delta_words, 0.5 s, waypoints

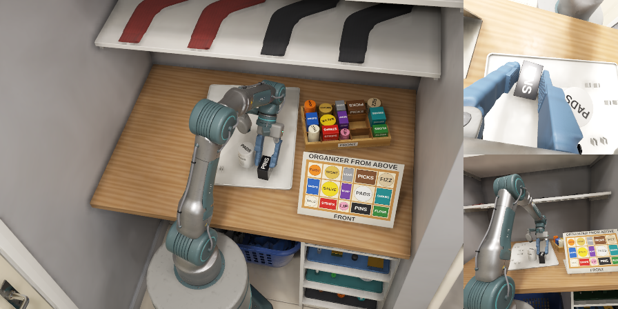R -34 1462 1081, -22 80 -56, -93 0 36, 38. Base. Camera 1526, -7 79 61, 100 9 0

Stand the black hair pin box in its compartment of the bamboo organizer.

R right 8 up 20 close 4 B500500500
